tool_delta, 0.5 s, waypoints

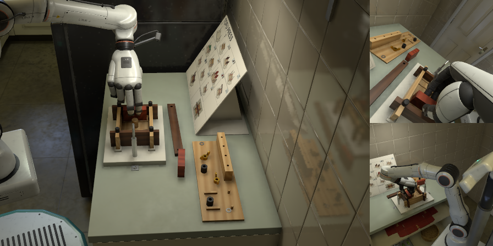R -143 851 1145, 1 100 -3, 11 -3 -99, 17, tips 22 47 177, 34 86 178, 9 86 178, -14 61 80, -31 59 72. Base. Camera 950, 2 62 78, 100 -3 0

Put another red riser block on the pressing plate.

R500500501500500500509t500494500i500504500m500504500r500500500l501500500
